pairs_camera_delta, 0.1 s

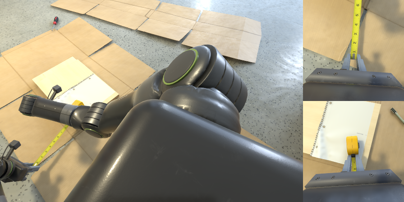R -396 54 784, 16 18 97, 92 34 -22, 12. L -504 283 690, 10 34 94, 91 34 -22, 18. Camera 799, 0 -55 -83

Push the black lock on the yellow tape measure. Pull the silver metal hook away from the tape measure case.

R: position x=+0 y=+0 z=+1 rotation rx=+0.0 ry=+0.0 rz=+0.0 grip=-3 | L: position x=-17 y=+31 z=-20 rotation rx=-0.2 ry=+0.0 rz=+0.0 grip=-18
